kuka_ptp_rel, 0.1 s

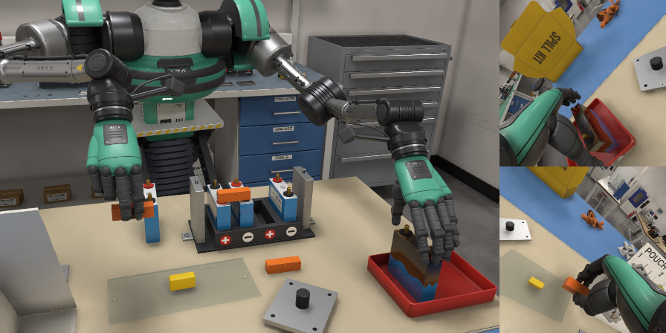R joints 90 55 -81 108 54 -76 63, 563 -200 162, 0 0 -100, 99 -13 0, 12, tips 16 32 124, 25 59 126, 6 59 125, -10 43 55, -22 42 51. L joints 62 22 -27 59 37 -64 -10, 718 238 96, 10 6 -99, -94 32 -7, 96, tips 16 19 119, 21 -112 120, 4 -113 122, -13 -113 118, -28 -110 98. Torso joints 254. Base. Camera 1211 -288 510, -84 37 -40, 40 92 2

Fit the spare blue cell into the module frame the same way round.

R: PTP_REL {A1 -0.14, A2 -0.06, A3 -0.09, A4 -0.11, A5 -0.10, A6 0.13, A7 0.03}
R: GRIP(0.4)
L: PTP_REL {A1 -0.94, A2 1.05, A3 -1.05, A4 4.84, A5 -0.09, A6 -2.29, A7 3.23}
SET_torso({t1 1.0})
